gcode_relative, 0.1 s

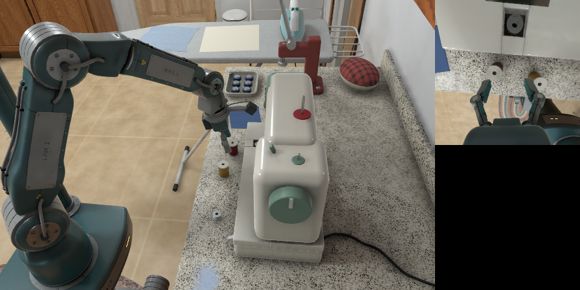R 387 350 66, 21 3 -98, 16 -99 1, 56. Camera 543 -401 736, -18 73 -66, 98 17 -8

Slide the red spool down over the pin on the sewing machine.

G91 G1 X-0.1 Y6.9 Z-0.6
